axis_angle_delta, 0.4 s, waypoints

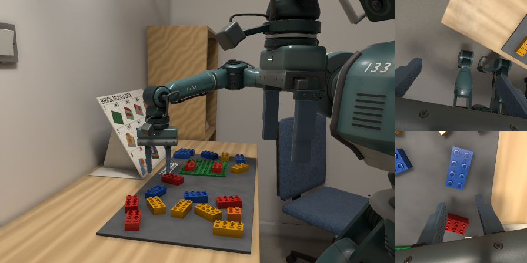R 538 -257 76, -2 -1 -100, 100 -5 -2, 42. L 350 226 272, 0 0 -100, 0 -100 0, 110. Base. Camera 499 632 368, -8 -98 -20, -100 8 2

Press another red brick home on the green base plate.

right position: 5.7 10.1 -1.9; rotation: 0.01 -0.07 1.00 5.5
left position: 0.0 0.0 0.0
base: 0.0 0.0 0.0
